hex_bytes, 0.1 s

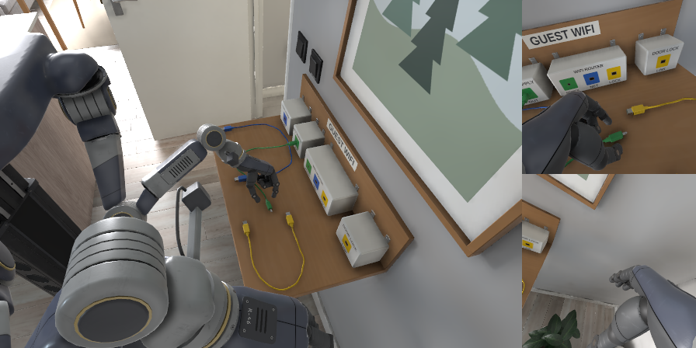R 12 419 86, 0 100 0, 100 0 -8, 96, tips 15 -12 123, 21 106 124, 4 106 125, -13 107 122, -28 104 102. L 14 717 513, 16 89 -44, -94 0 -34, 20, tips 15 -23 124, 15 -72 126, 6 -43 74, -10 -40 66, -21 -39 59. Base. Camera 766, 0 77 64, 100 0 0

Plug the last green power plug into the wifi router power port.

800800800800800800000800800800800800800800800800800800800800800800800800800800800800CBF800800800800800800800800800800800800800800800800800800
